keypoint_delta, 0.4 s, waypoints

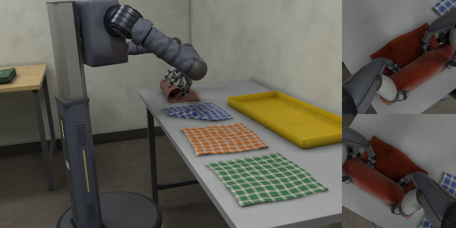R 5 473 1814, -69 72 8, 71 65 25, 54, tips 15 14 124, 23 83 126, 7 82 125, -10 40 63, -21 39 57. L -22 472 1941, -60 72 -34, -76 -65 -5, 56, tips 15 -12 125, 23 -84 126, 7 -82 126, -10 -41 62, -21 -40 56. Base. Camera 530, -1 32 95, 100 4 0

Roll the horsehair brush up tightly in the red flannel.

R500496500510510504489491497t500502500i499495500m500497500r500500497l500501497 L499496500504503500497497499t500498500i500501499m500501500r500500502l500500502 B500500500
